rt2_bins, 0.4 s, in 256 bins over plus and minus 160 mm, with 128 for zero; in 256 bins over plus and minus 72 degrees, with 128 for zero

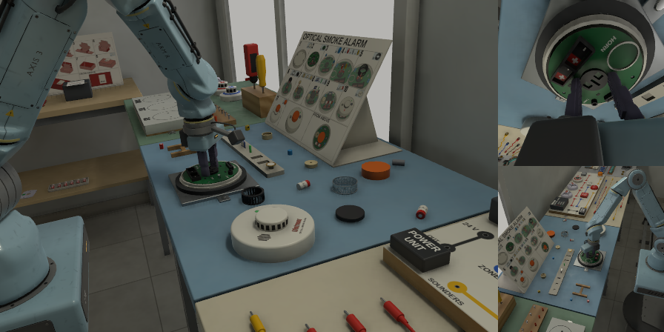R 464 113 39, 1 0 -100, 63 77 1, 36. Base. Camera 301 -716 384, 28 88 -38, 94 -33 -9

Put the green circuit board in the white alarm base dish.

0 128 128 121 128 128 128 155 128 128 128
